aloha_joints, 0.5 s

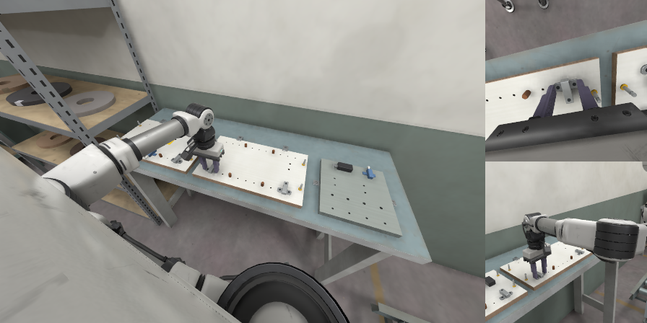R joints -103 104 91 108 77 85 -14, 560 350 19, 0 0 -100, -15 99 0, 41. Torso joints 579. Base. Head 28 46. Camera 241 38 494, 61 33 -72, 47 -88 0
[-1.790, 1.813, 1.586, 1.893, 1.342, 1.476, -0.245, 0.37, 0.579, 0.000, 0.000, 0.000, 0.492, 0.798]

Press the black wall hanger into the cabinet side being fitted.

[-1.773, 1.860, 1.539, 1.891, 1.283, 1.506, -0.330, 0.37, 0.579, 0.000, 0.000, 0.000, 0.492, 0.798]
